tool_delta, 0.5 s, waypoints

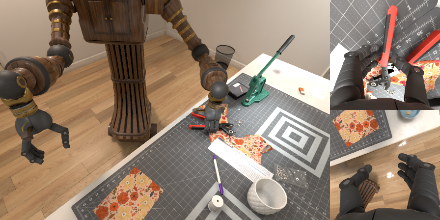R -346 533 312, 22 94 -26, -86 6 -50, 62, tips 0 -41 145, 23 39 146, 0 39 146, -23 39 146. L 246 716 571, -1 100 -5, -5 5 100, 30, tips 0 24 145, 23 -22 147, 0 -23 147, -23 -25 146. Camera 740, 3 73 69, 100 -4 0

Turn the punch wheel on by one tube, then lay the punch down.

R500500500500500500499t500500500i500500500m500500500r500500500 L501501473500500500510t500505500i500494500m500495500r500496500
